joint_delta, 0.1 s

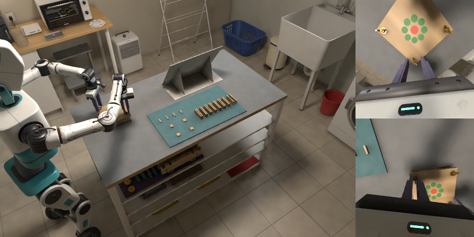R joints 80 21 -73 65 76 -98 167, 578 -149 939, 0 0 -100, -82 57 0, 12. L joints 87 13 -89 81 -93 90 -168, 491 23 939, 0 0 -100, -82 -57 0, 41. Torso joints 387. Base. Camera -93 -1251 2132, 50 49 -72, 67 -74 -4

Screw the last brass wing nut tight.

R501499500498501499499530 L500499500499500500500502
